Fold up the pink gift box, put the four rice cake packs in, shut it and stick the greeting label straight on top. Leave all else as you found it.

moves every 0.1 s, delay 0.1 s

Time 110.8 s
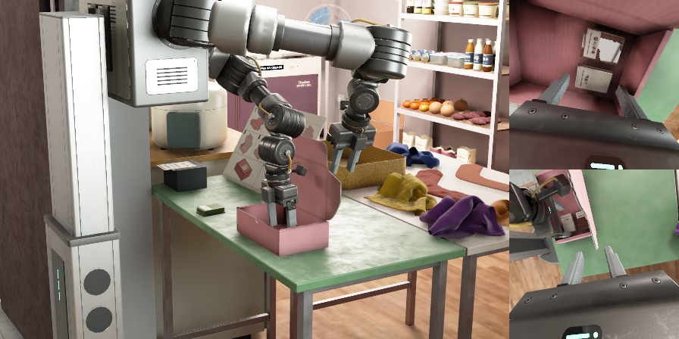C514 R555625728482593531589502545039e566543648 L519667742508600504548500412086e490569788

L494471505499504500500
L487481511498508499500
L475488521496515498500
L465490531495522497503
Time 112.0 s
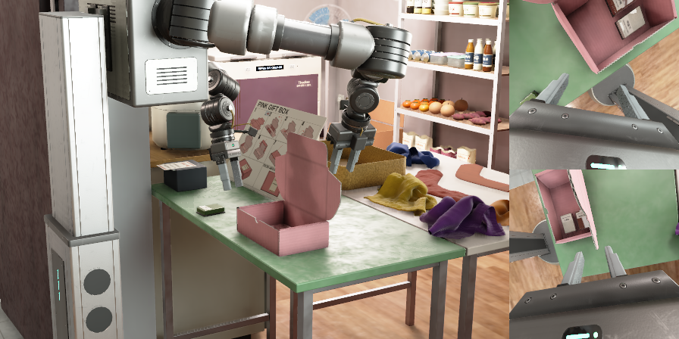C514 R555625728482593531589502545039e566543648 L483650782521594475461484409089e435554848

L475512553497527486500
L476513551498526486500
L479512546498522487500
L483510539499518489500
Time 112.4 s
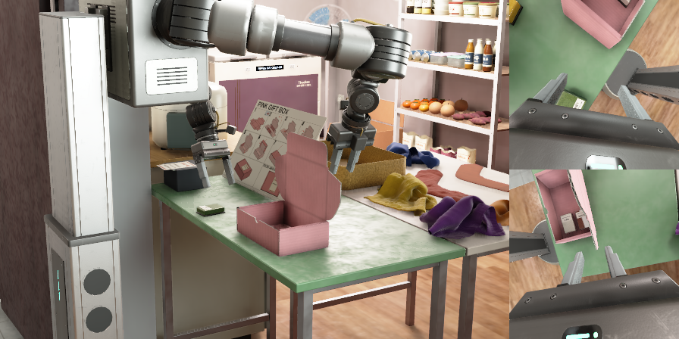C514 R555625728482593531589502545039e566543648 L474654801526589463431490428094e416551852

L488508529500514491500
L492506518500509494500
L496503509500505497500
L499501503
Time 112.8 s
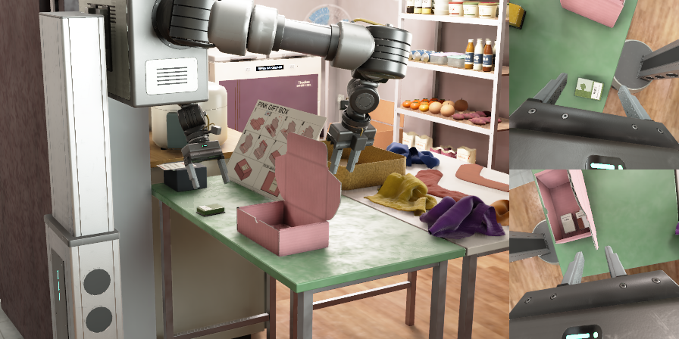C514 R555625728482593531589502545039e566543648 L468658815529585456417500444094e408550852

L500500499500500500500
L500500499
hold
L500504500
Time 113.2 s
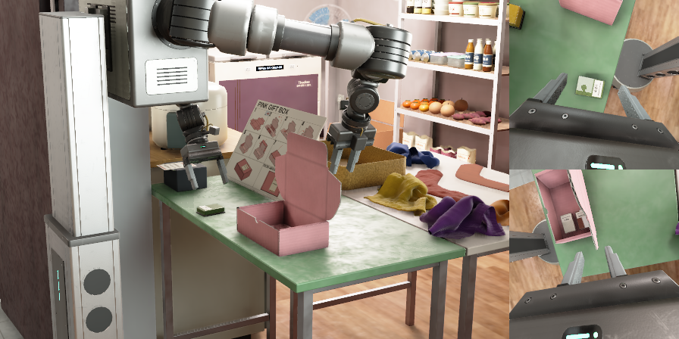C514 R555625728482593531589502545039e566543648 L468658815529585456416500445094e408550852

L500512500
L500521500500499500500
L500528500
L500529500500499500497e514518494
